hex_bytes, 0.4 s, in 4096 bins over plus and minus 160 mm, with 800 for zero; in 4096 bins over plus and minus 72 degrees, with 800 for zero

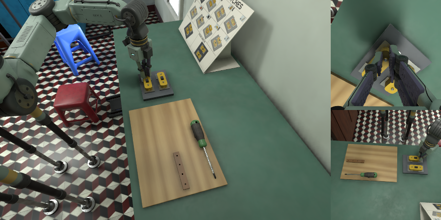R -100 496 559, 1 100 -1, 59 0 80, 12. Camera 552, -2 81 59, 100 2 0

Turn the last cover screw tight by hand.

7FB81680380080296FFFF
